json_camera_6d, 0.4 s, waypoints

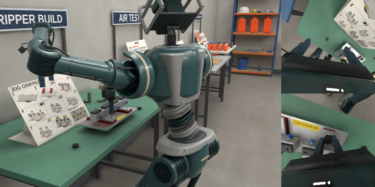R -150 89 1429, 1 97 26, 9 25 -96, 28. L -392 -53 1162, 0 96 27, -2 -27 96, 110. Base. Camera 578, 0 -96 -27
{"right": {"position": [-0.150, 0.089, 1.429], "rotation": [0.996, -0.031, 0.081, 0.086, 0.254, -0.963], "gripper": 0.028}, "left": {"position": [-0.392, -0.053, 1.162], "rotation": [-1.000, 0.007, -0.019, -0.020, -0.272, 0.962], "gripper": 0.110}, "base": [0.000, 0.000, 0.000]}

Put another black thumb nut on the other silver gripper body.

{"right": {"position": [-0.150, 0.093, 1.429], "rotation": [0.996, -0.030, 0.079, 0.084, 0.254, -0.964], "gripper": 0.000}, "left": {"position": [-0.392, -0.053, 1.162], "rotation": [-1.000, 0.007, -0.019, -0.020, -0.273, 0.962], "gripper": 0.110}, "base": [0.000, 0.000, 0.000]}
